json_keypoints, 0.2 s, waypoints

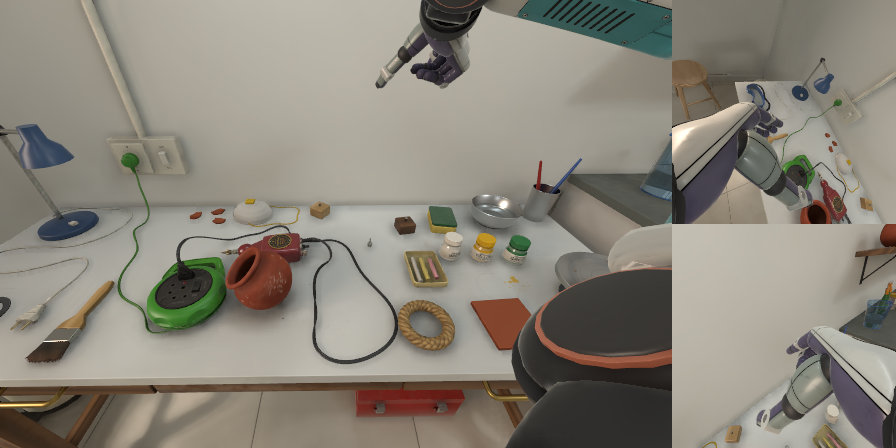R 410 -513 1147, 70 -16 -70, -18 -98 3, 60, tips 15 -6 122, 16 101 119, 6 36 87, -9 31 79, -19 32 71. L 546 70 1144, 24 -80 -55, -75 -52 41, 93, tips 15 10 122, 21 -103 119, 4 -105 123, -13 -106 119, -28 -102 98. Camera 139 -63 1201, 57 -59 -57, -72 -70 0
{"right": {"points": [325.5, -494.0, 1230.9, 416.8, -473.5, 1145.9, 402.2, -551.8, 1148.7], "thumb": [15.1, -6.3, 122.1], "index": [15.8, 100.7, 119.5], "middle": [6.4, 36.1, 86.6], "ring": [-9.0, 31.1, 78.7], "little": [-18.9, 32.2, 71.1]}, "left": {"points": [516.8, 165.6, 1210.1, 503.4, 40.9, 1166.7, 588.5, 99.2, 1120.4], "thumb": [15.0, 9.7, 122.0], "index": [21.3, -103.4, 119.1], "middle": [4.0, -104.9, 122.9], "ring": [-12.6, -105.6, 119.4], "little": [-28.4, -101.5, 98.4]}}

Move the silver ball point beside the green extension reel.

{"right": {"points": [347.7, -501.8, 1181.9, 416.9, -484.5, 1081.5, 414.1, -539.7, 1085.4], "thumb": [15.1, 12.1, 111.1], "index": [15.1, 83.5, 112.1], "middle": [6.5, 36.0, 86.5], "ring": [-9.2, 30.9, 78.2], "little": [-18.2, 32.2, 70.8]}, "left": {"points": [516.5, 165.6, 1210.5, 503.1, 40.9, 1167.1, 588.2, 99.2, 1120.8]}}
